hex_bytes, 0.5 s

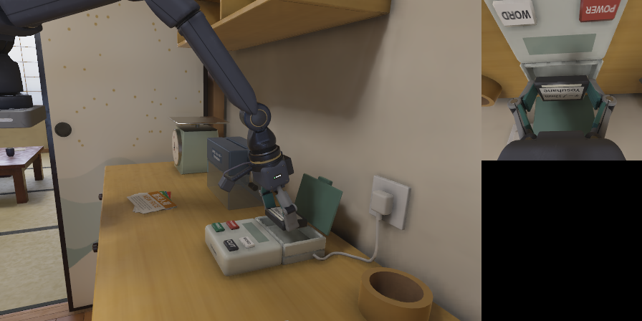R 93 275 615, 28 95 11, -36 0 93, 84. Camera 1047, 1 24 97, 100 -3 0

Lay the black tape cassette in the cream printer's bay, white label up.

7BB7FA83A7F18107E92D6
